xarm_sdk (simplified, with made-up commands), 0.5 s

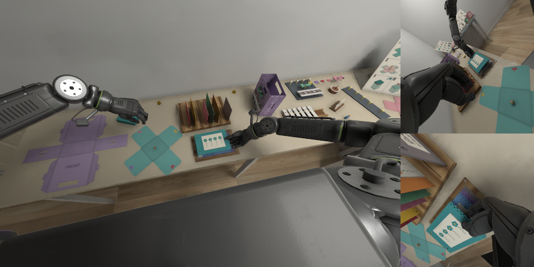R 383 -194 852, 8 97 -24, 13 -24 -96, 0, tips 14 38 101, 18 48 104, 4 46 102, -11 55 102, -23 57 91. L 452 150 1004, 10 -14 -99, 16 98 -12, 11, tips 12 -27 104, 20 -52 105, 5 -51 105, -8 -34 55, -18 -33 50. Base. Head -12 60. Camera 118 -14 1421, 49 -10 -87, -20 -98 0
right.set_servo_cartesian([383.0, -194.2, 851.6, -103.8, -8.3, -2.7])
right.set_gripper_position(0)
right.move_thumb(14.4, 38.2, 101.0)
right.move_index(18.5, 47.8, 103.6)
right.move_middle(3.5, 46.2, 102.0)
right.move_ring(-10.9, 54.9, 102.4)
right.move_little(-23.1, 56.9, 91.4)
left.set_servo_cartesian([451.7, 150.0, 1004.2, -173.0, 7.0, 171.5])
left.set_gripper_position(121)
left.move_thumb(12.3, -27.3, 104.2)
left.move_index(19.6, -51.5, 105.4)
left.move_middle(5.4, -51.1, 105.2)
left.move_ring(-8.3, -33.5, 55.4)
left.move_little(-18.0, -33.0, 49.9)
base.move(0.0, 0.0, 0.0)
head.move(-11.7, 60.0)

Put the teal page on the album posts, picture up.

right.set_servo_cartesian([384.1, -195.4, 848.3, -103.8, -8.2, -2.7])
right.set_gripper_position(4)
right.move_thumb(15.4, 51.7, 93.9)
right.move_index(18.1, 41.3, 100.3)
right.move_middle(4.1, 42.0, 99.8)
right.move_ring(-10.9, 55.0, 102.4)
right.move_little(-23.1, 57.0, 91.4)
left.set_servo_cartesian([451.8, 149.8, 1004.2, -173.0, 7.0, 171.5])
left.set_gripper_position(122)
left.move_thumb(12.3, -27.4, 104.2)
left.move_index(19.6, -51.6, 105.4)
left.move_middle(5.4, -51.2, 105.2)
left.move_ring(-8.3, -33.4, 55.4)
left.move_little(-17.4, -33.1, 49.2)
base.move(0.1, -0.2, 0.0)
head.move(-11.8, 60.0)
